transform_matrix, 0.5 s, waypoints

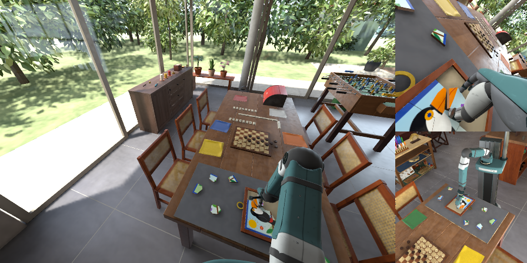R 526 -154 803, -17 -6 -98, 97 -18 -15, 29, tips 14 16 124, 15 76 126, 6 45 62. Base. Camera 26 183 1715, 79 9 -61, 11 -99 0
matrix: 0.171 0.971 -0.167 0.526 0.981 -0.183 -0.060 -0.154 -0.089 -0.153 -0.984 0.803; gripper: 0.029; thumb: 0.014 0.016 0.124; index: 0.015 0.076 0.126; middle: 0.006 0.045 0.062
base: 0.000 0.000 0.000

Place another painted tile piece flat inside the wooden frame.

matrix: 0.171 0.971 -0.167 0.525 0.981 -0.183 -0.060 -0.154 -0.089 -0.153 -0.984 0.802; gripper: 0.040; thumb: 0.015 0.009 0.125; index: 0.015 0.085 0.126; middle: 0.006 0.044 0.068
